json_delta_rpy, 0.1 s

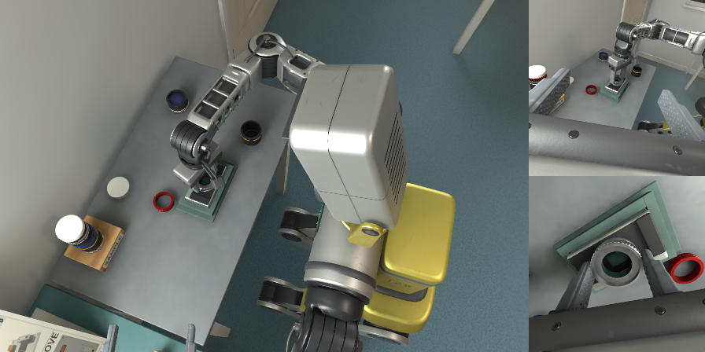R 405 -59 787, -1 0 -100, 36 93 0, 58. L 320 302 1048, 30 -93 -21, -95 -30 -7, 110. Base. Camera 140 264 1737, 12 -36 -92, -96 -29 -1

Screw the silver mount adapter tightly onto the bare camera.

{"right": {"position": {"x": -0.1, "y": -0.2, "z": -1.9}, "rotation": {"roll": 0.0, "pitch": 0.0, "yaw": -0.3}, "grip": 0.44}}
